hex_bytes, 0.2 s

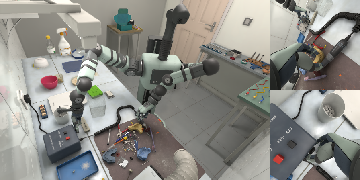R -241 679 462, 22 75 -63, -42 65 63, 26, tips 13 13 104, 13 66 105, 6 37 61, -8 33 54. L 122 669 570, 8 99 -14, 89 0 46, 30, tips 13 -18 105, 20 -61 105, 5 -60 105, -8 -34 56. Base. Camera 728, 7 62 78, 99 -11 0

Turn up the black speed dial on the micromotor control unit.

80B8007E6800800800B2A800800800800800800800800800800800800800800800800800800A1C800800800800800800800800800800800800800800800
